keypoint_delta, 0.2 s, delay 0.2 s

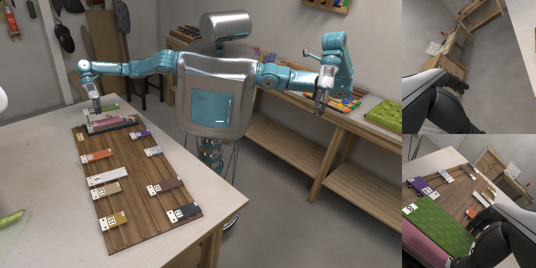R -508 794 1270, 0 100 0, 48 0 -88, 52, tips 15 13 124, 21 80 125, 4 80 125. L 447 487 884, 0 100 0, 23 0 97, 96, tips 15 12 123, 21 -106 124, 4 -106 125. Base. Camera 937, 3 59 81, 100 -5 0

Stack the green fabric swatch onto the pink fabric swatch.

R500517500507500487493501514t502527494i499482497m500490498 L500500500
